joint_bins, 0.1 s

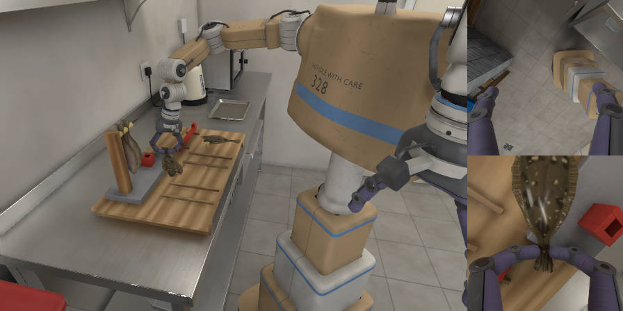R joints 77 59 -99 88 -58 -12 118, 429 -440 971, 23 -1 -97, 97 -3 23, 11, tips 0 -15 129, 0 13 130. L joints -25 137 43 117 -74 40 -119, 321 346 1268, 0 0 -100, 0 -100 0, 126, tips 0 75 146, 0 -74 147. Torso joints 671. Base. Camera 601 453 1531, -38 -75 -54, -89 45 1

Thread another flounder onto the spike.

128 128 128 128 128 128 128 0 128 128 128 128 128 128 128 128 128 128 128 128 128 255 128 128 128 128 128 128 128 128 128 128
